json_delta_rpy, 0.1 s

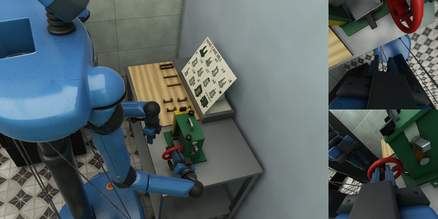R 397 -133 147, 7 98 -18, 87 -15 -47, 15. L 313 -13 154, 1 0 -100, -70 -72 0, 26. Base. Camera -11 -751 1253, 31 60 -73, 91 -40 6

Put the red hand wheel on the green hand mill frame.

{"right": {"position": {"x": 0.4, "y": 0.0, "z": -0.1}, "grip": 0.00}, "base": {"forward": 1.1, "left": -0.7, "turn_left": 0.0}}
